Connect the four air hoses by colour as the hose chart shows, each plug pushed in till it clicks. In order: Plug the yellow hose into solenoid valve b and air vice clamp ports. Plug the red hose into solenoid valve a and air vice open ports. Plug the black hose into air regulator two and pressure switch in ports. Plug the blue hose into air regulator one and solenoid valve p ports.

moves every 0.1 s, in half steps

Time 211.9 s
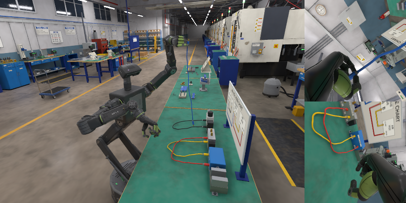C521 R490648472501585448600501503014t517526607i517568608m506544574r490540566l478539560e394627480 L562526569592507461539500592002t518466606i519443607m507455562r490457556l478458550e536581649

B484467529
B480458537
B477450544
B475446548
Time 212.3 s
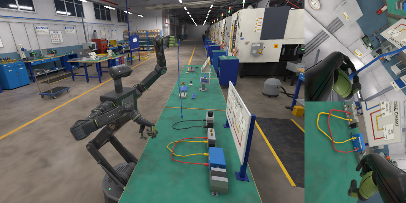C521 R487648467508585449599500515014t517526607i517568608m506544574r490540566l478539560e392627466 L545525572596506472528500596002t518466606i519443607m507455562r490457556l478458550e514580649

L504500501 B474444550
B475445549
B477448546
B479455540
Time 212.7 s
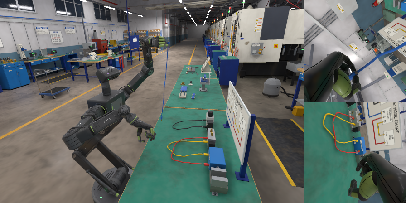C521 R485648461515586451596500530014t517526607i517568608m506544574r490540566l478539560e392627446 L527525573599506487513500599002t518466606i519443607m507455562r490457556l478458550e485581645

B483464532
B488474523
B493486513
hold
